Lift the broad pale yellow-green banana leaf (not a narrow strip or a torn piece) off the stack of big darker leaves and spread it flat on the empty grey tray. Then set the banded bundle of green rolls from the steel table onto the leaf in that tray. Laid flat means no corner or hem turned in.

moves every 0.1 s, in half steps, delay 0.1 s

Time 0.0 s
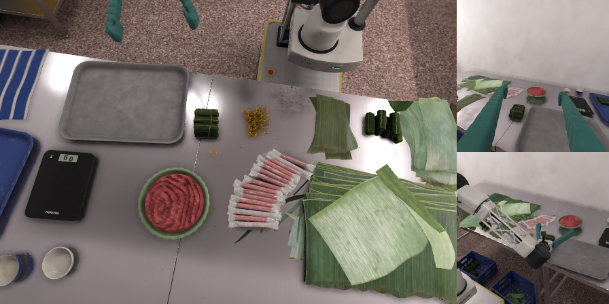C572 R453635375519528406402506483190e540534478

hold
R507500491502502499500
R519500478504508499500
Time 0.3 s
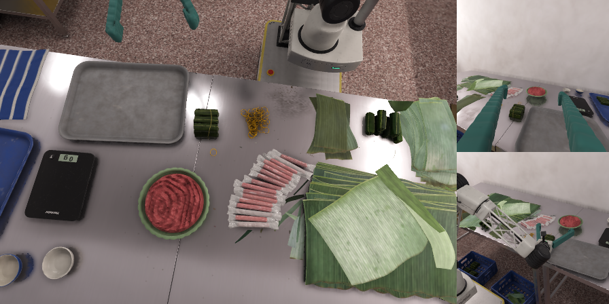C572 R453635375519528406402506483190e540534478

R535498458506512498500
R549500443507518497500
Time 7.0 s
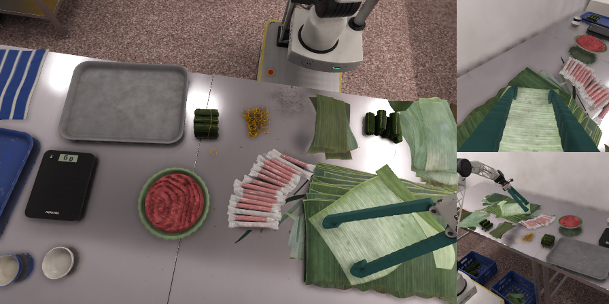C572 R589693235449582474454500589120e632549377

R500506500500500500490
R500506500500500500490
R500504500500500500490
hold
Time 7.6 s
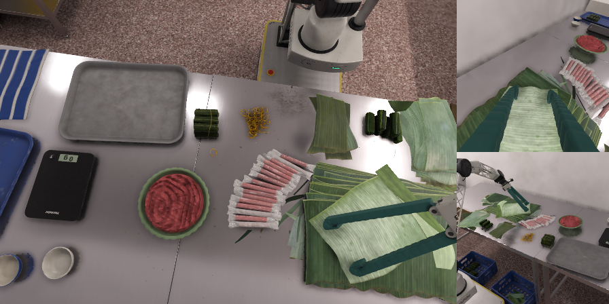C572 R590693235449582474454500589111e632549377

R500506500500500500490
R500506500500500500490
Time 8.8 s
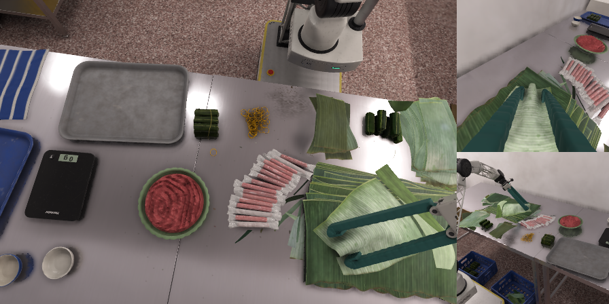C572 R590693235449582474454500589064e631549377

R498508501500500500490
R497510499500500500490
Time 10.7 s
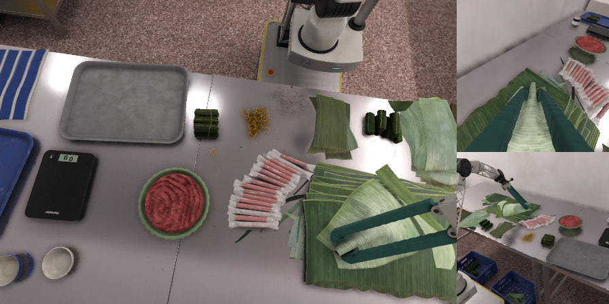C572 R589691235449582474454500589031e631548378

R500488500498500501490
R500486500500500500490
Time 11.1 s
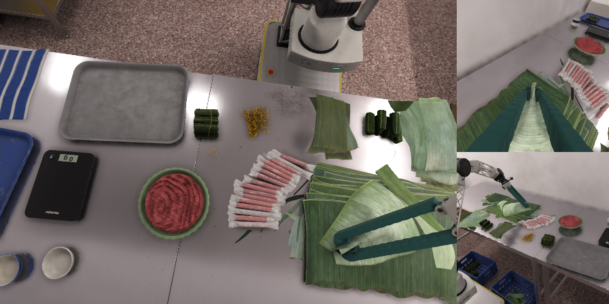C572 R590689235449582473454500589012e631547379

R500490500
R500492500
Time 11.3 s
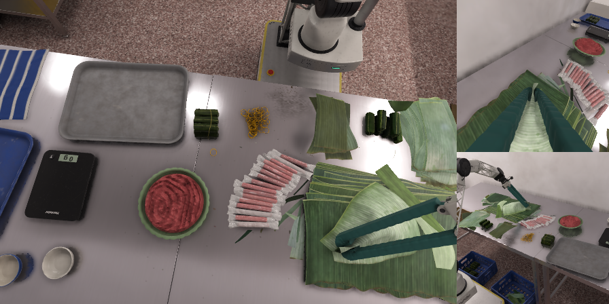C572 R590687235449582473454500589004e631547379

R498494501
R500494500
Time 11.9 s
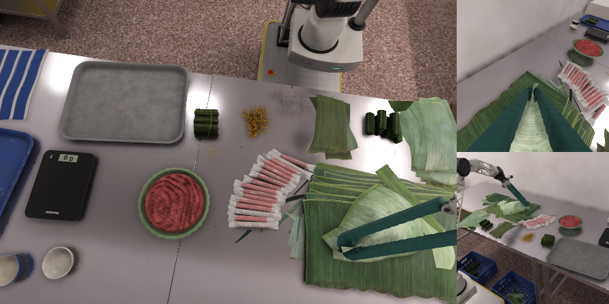C572 R590685235449582474454500589003e631546380

R500466500
R500456500
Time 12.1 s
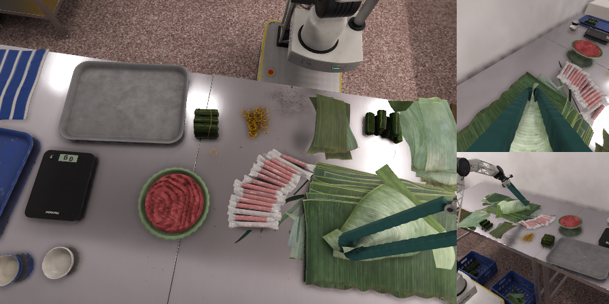C572 R590683235449582474454500589003e631546381

R500448500
R500450500
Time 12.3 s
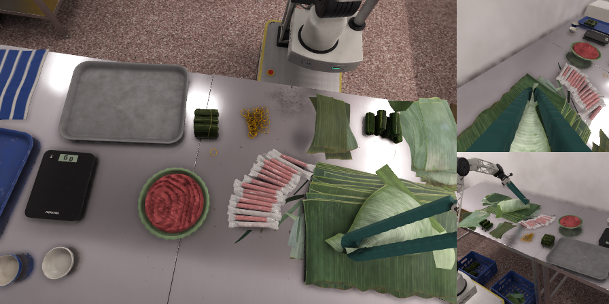C572 R590678235449582474454500589002e631545382

R498460501
R498472501
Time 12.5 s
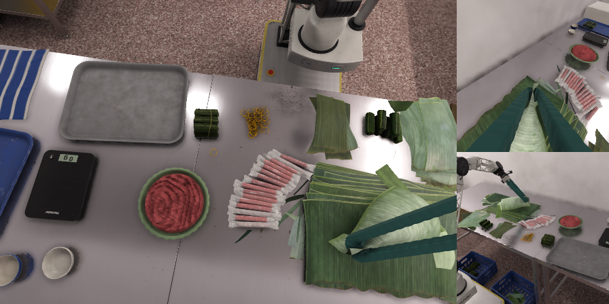C572 R590672235450582473454500589002e631544384

R500486500
hold
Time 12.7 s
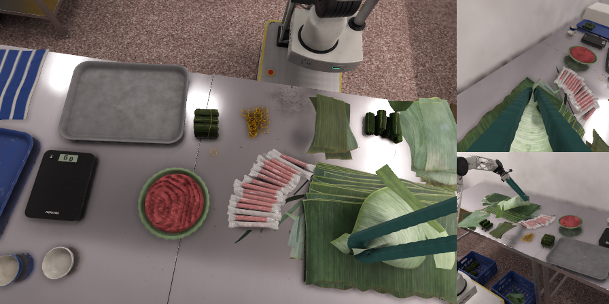C572 R589670235450582474454500589002e630543385

R500500500
hold
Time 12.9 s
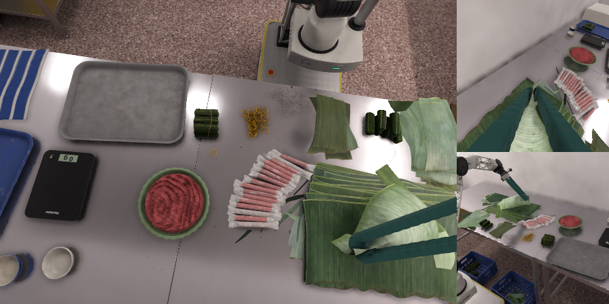C572 R590669235449582474454500589002e631543385

hold
hold
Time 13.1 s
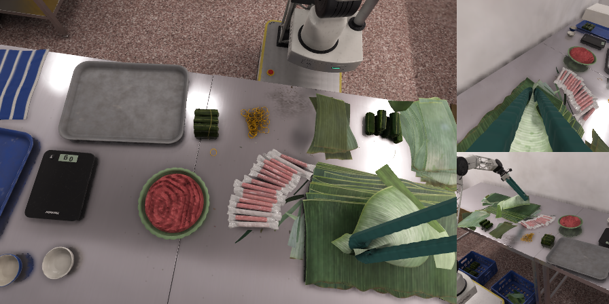C572 R590669235449582474454500589002e631543385

hold
hold
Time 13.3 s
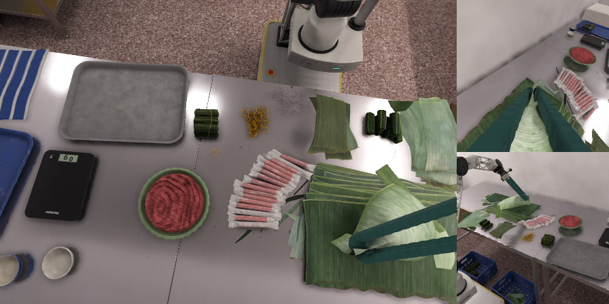C572 R590669235449582474454500589002e631543385

hold
hold
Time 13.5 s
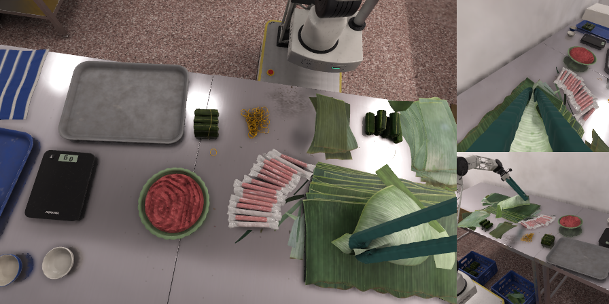C572 R590669235449582474454500589002e631543385

hold
hold
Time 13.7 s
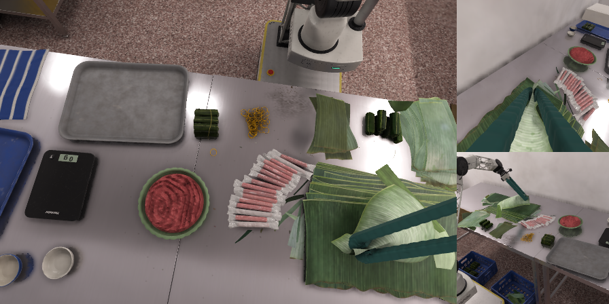C572 R590669235449582474454500589002e631543385

hold
hold
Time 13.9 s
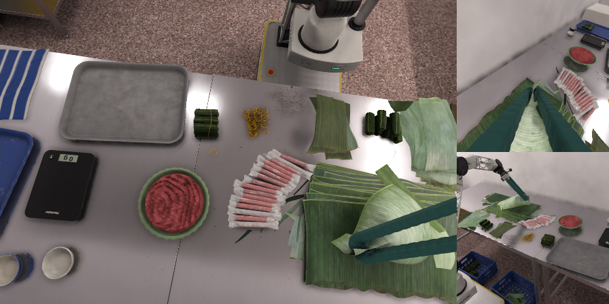C572 R590669235449582474454500589002e631543385

hold
hold
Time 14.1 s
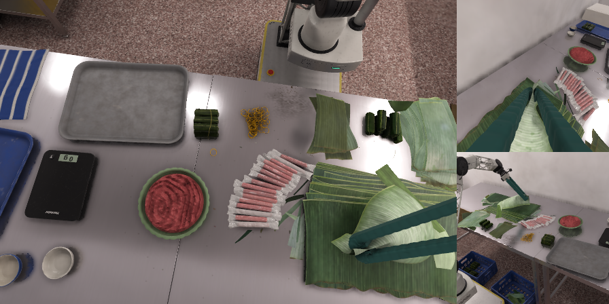C572 R590669235449582474454500589002e631543385

hold
hold
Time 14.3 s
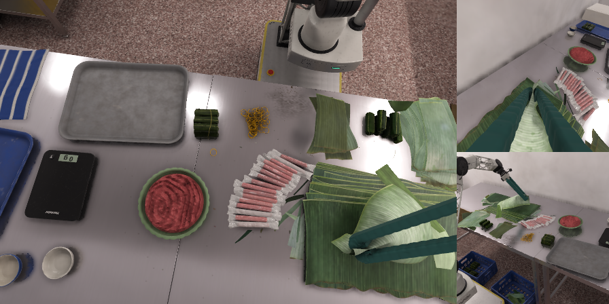C572 R590669235449582474454500589002e631543385

hold
hold
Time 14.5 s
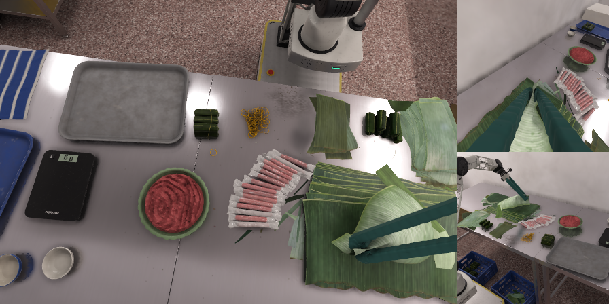C572 R590669235449582474454500589002e631543385

hold
hold
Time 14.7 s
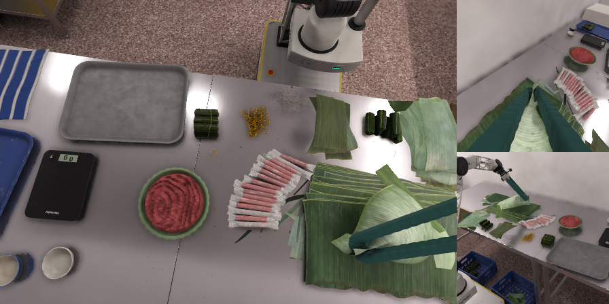C572 R590669235449582474454500589002e631543385

R485494510500502500500
R467486519
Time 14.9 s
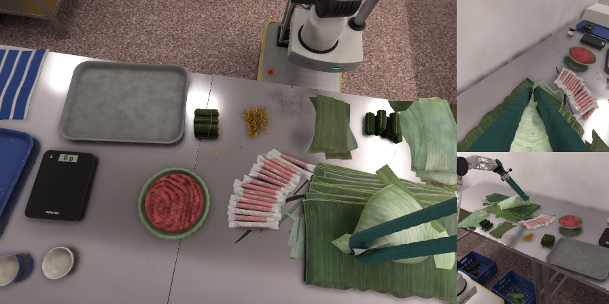C572 R590669235449582474454500589002e631543385

R444476532500502500500
R427472545500504500500
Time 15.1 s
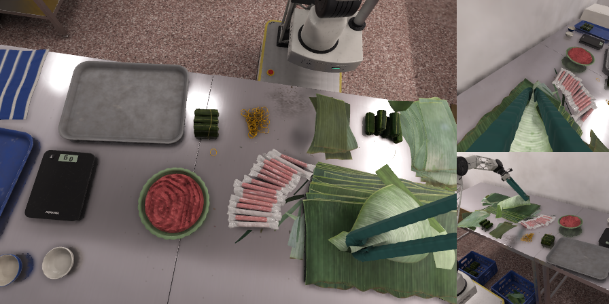C572 R586668237449582474455500589002e629542387

R413474553502506499500
R408476557503506501500
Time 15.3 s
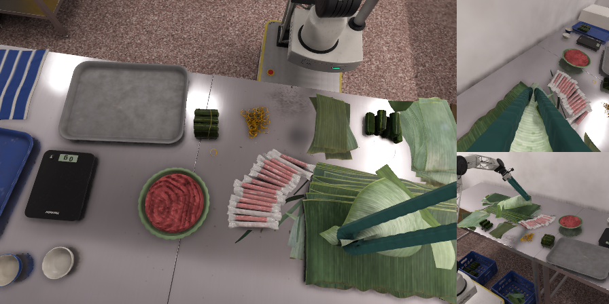C572 R579665241449582474456501590002e626539391

R407484558503506501500
R405488558501508502500
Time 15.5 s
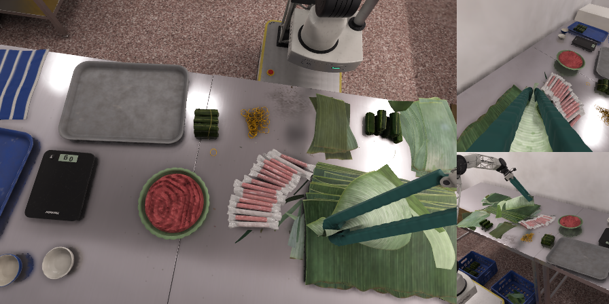C572 R569662247449582475457500590002e622536396

R405494558501508502500
R405496558501508502500
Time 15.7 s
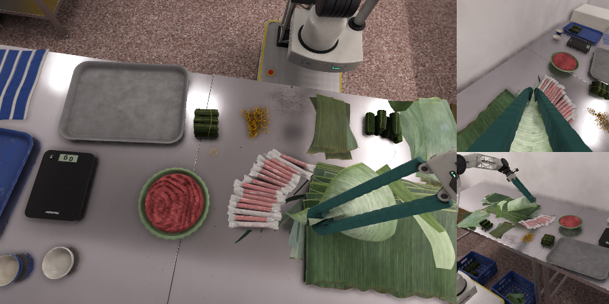C572 R558661254448582476459501591002e618534401

R405498558501508502500
R405502558503510501500
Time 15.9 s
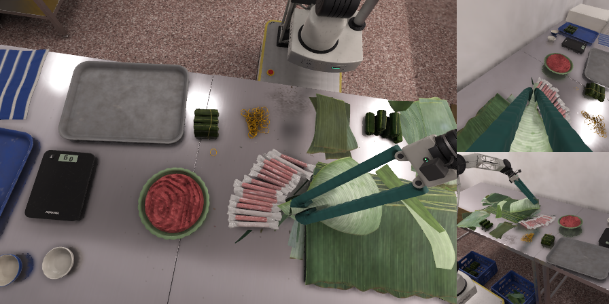C572 R548660260448582477461501592002e614532405

R405498558503510501500
R405500558501508502500
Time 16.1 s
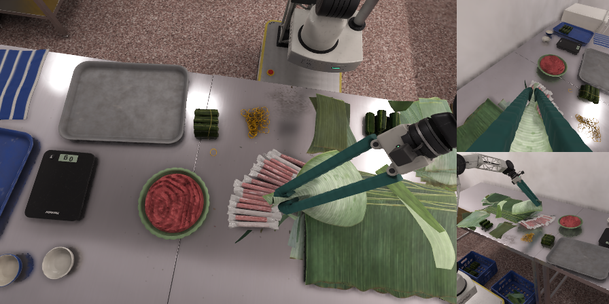C572 R538661266447582479464501593002e610530408

R405500558501508502500
R405498560501508502500
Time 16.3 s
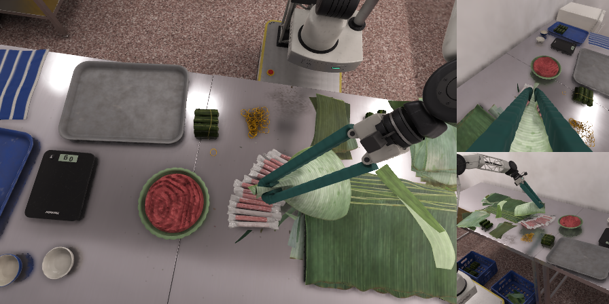C572 R527661272447582481467501594002e607529411

R405498558501508502500
R405498558501508504500
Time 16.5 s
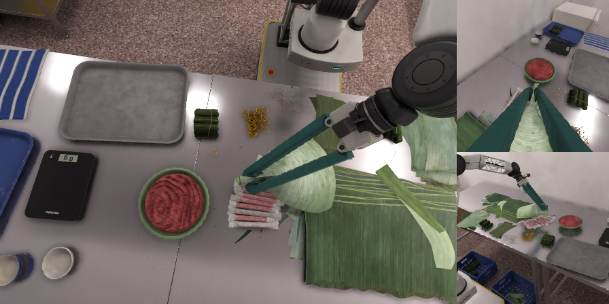C572 R517661279447583482469501595002e604528414

R405502558503510503500
R407500558501510502500
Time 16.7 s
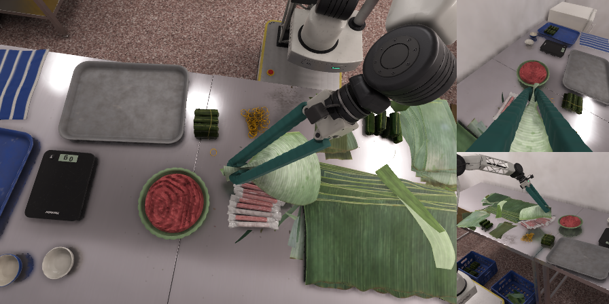C572 R507660285446582483471501596002e600528417

R405500558501508502500
R405498558501508504500
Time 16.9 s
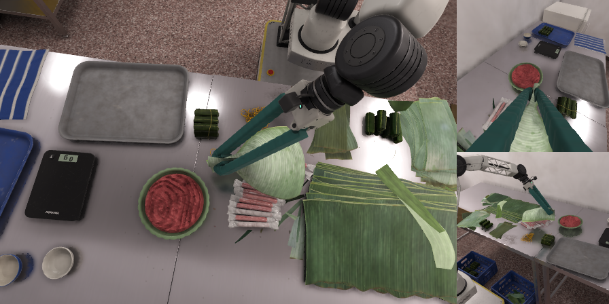C572 R496661291446583485475501597002e597527419

R405498558501508504500
R405498558501508502500
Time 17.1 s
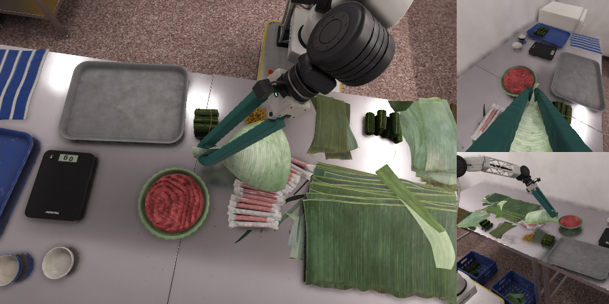C572 R486661297445583487477501597002e593527421

R405498558501508502500
R405498558501508504500
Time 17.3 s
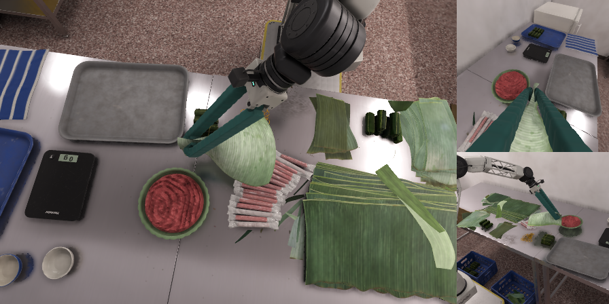C572 R476661304445583488479501598002e590527423

R405500558501508504500
R405500558501508504500
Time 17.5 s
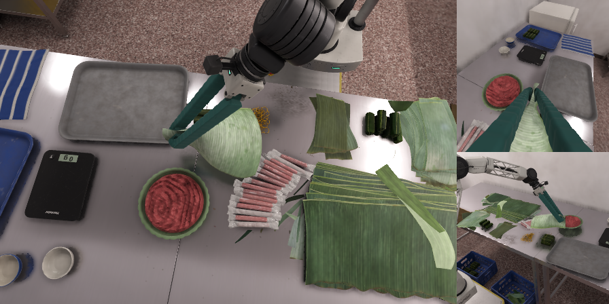C572 R468660308445583489481501598002e586527424

R405500558501510502500
R405500558501510502500
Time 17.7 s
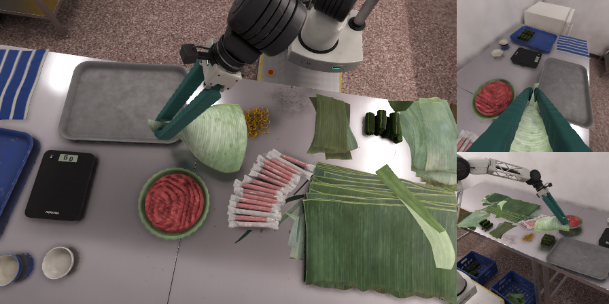C572 R455661316444583491484500599002e582528425

R405500558501508504500
R405498560501508504500
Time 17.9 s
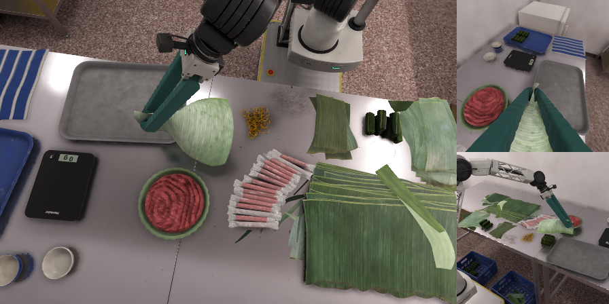C572 R444661322445583493488501599002e577529425

R405498558501508504500
R404500557501508504500
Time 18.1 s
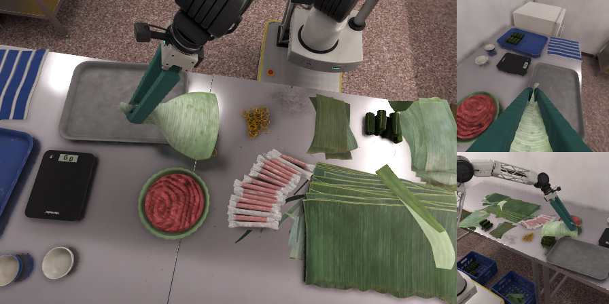C572 R434660329444583494490500600002e573530426

R405500558501508504500
R405498558501508504500
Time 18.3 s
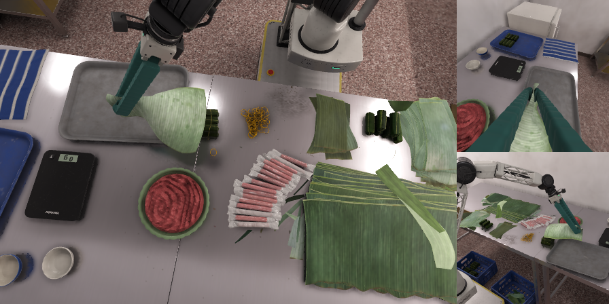C572 R424661335444583496493500600002e568532426

R405504558501508502500
R407510558501508504500
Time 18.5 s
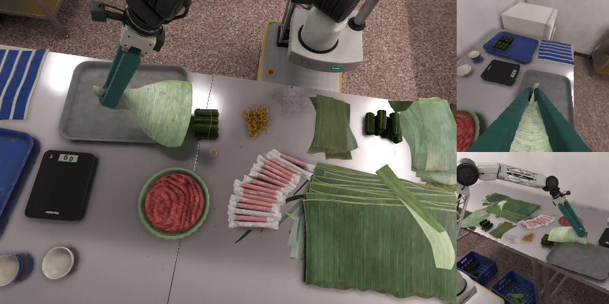C572 R414660341444583497496500600002e562533427

R408516557500506504500
R412528556500506504500
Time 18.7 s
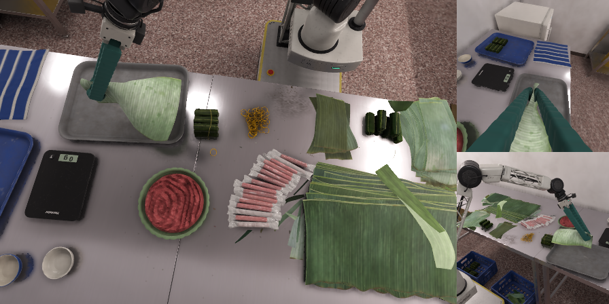C572 R403661347444583499498500600002e556536427

R417536552501506504500
R429538543
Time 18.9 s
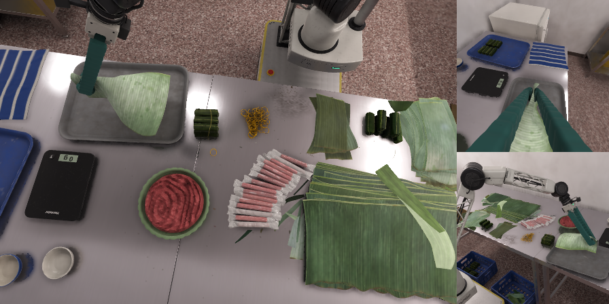C572 R393664353444583500500501600002e551538428

R450534530501502502500
R467522521501502502500
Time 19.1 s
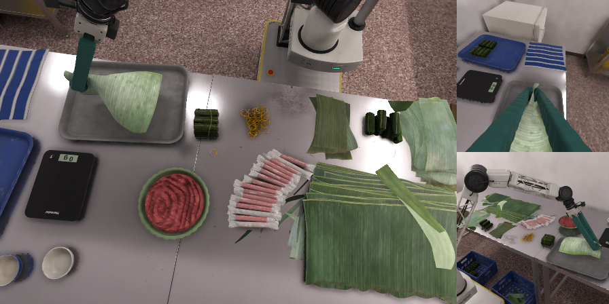C572 R387668357444583501501500600002e545541427

R485510510
hold
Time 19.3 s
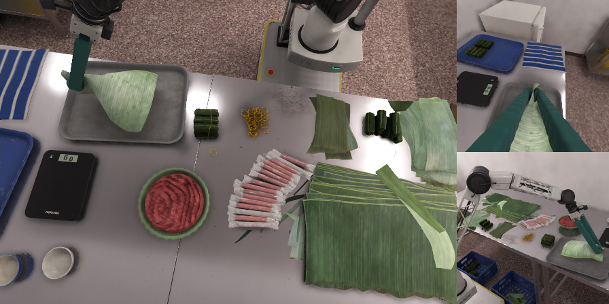C572 R382672360443582501502500600002e542542428

R502498499
hold
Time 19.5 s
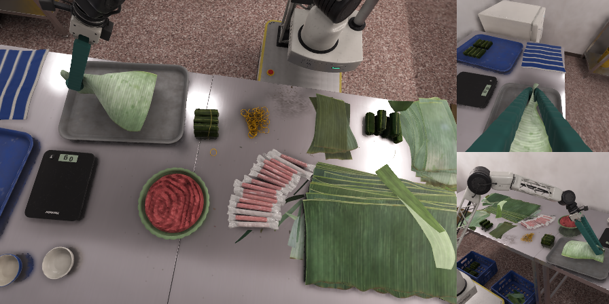C572 R381672361443582502502500600002e542542427

hold
hold
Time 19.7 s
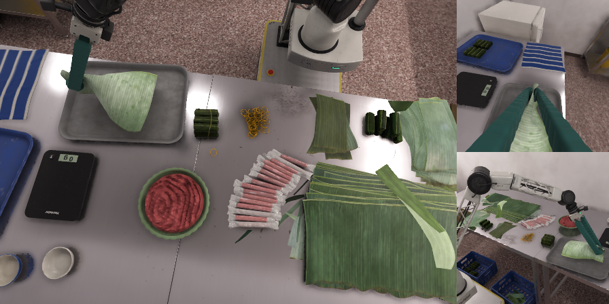C572 R381672361443582502502500600002e542542427

R507508497498496501500
R516520496498492501500
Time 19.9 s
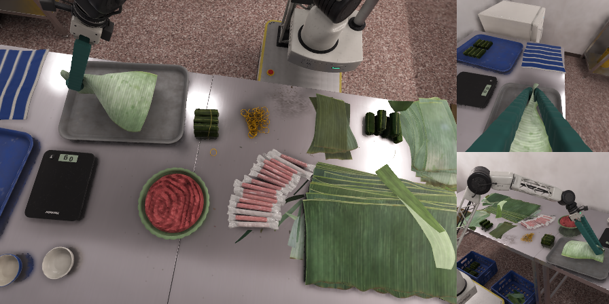C572 R381672361443582502502500600002e542542427

R524530495500488500500
R526538494499486498500
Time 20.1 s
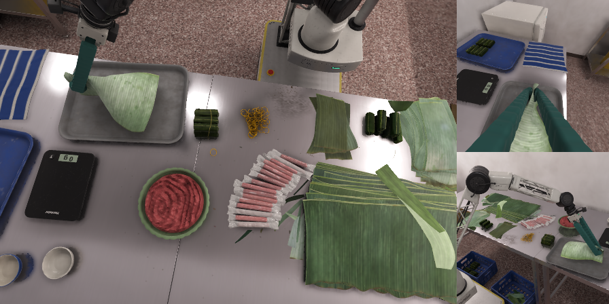C572 R383674360442582500500500600002e543542428

R519538495499488498500
R512536498
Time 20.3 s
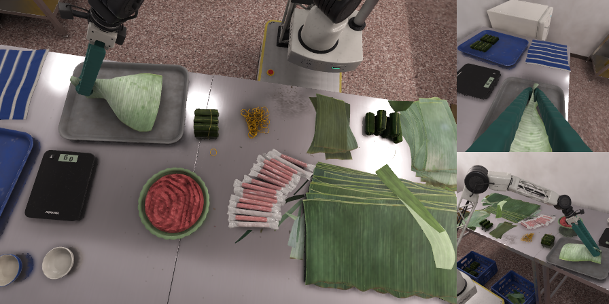C572 R386679360442582496493500600002e544541429

R504532499
R500526500500500500540
